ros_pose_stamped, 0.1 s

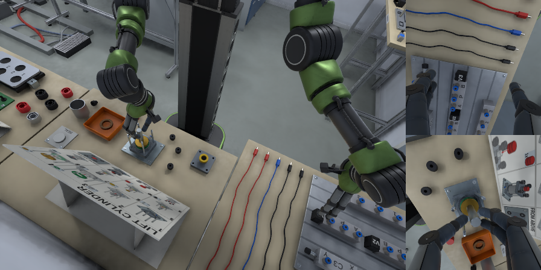R 468 -21 116, 18 -6 -98, 93 -31 19, 19, tips 0 -18 145, 12 18 146, -12 18 146. L 442 594 139, 0 0 -100, -100 0 0, 126, tips 0 75 145, 12 -74 147, -12 -74 147. Base. Camera 807 267 726, -56 -12 -82, -35 93 10
right_pose: {position: {x: 0.4677, y: -0.0212, z: 0.1162}, orientation: {x: 0.806, y: 0.584, z: 0.057, w: 0.078}}
right_gripper: {position: 0.0195}
right_thumb: {thumb_x: 0.0000, thumb_y: -0.0182, thumb_z: 0.1450}
right_index: {index_x: 0.0115, index_y: 0.0182, index_z: 0.1461}
right_middle: {middle_x: -0.0115, middle_y: 0.0184, middle_z: 0.1462}
left_pose: {position: {x: 0.4419, y: 0.5937, z: 0.1394}, orientation: {x: 0.707, y: -0.707, z: 0.000, w: 0.002}}
left_gripper: {position: 0.1261}
left_thumb: {thumb_x: 0.0000, thumb_y: 0.0752, thumb_z: 0.1454}
left_index: {index_x: 0.0115, index_y: -0.0741, index_z: 0.1465}
left_middle: {middle_x: -0.0115, middle_y: -0.0741, middle_z: 0.1465}
base: {forward: 0.0000, left: 0.0000, turn_left: 0.000}

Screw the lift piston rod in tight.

right_pose: {position: {x: 0.4680, y: -0.0211, z: 0.1160}, orientation: {x: 0.806, y: 0.583, z: 0.057, w: 0.078}}
right_gripper: {position: 0.0127}
right_thumb: {thumb_x: 0.0000, thumb_y: -0.0151, thumb_z: 0.1450}
right_index: {index_x: 0.0115, index_y: 0.0142, index_z: 0.1461}
right_middle: {middle_x: -0.0115, middle_y: 0.0144, middle_z: 0.1462}
left_pose: {position: {x: 0.4421, y: 0.5938, z: 0.1394}, orientation: {x: 0.707, y: -0.707, z: 0.000, w: 0.002}}
base: {forward: 0.0002, left: 0.0002, turn_left: 0.000}
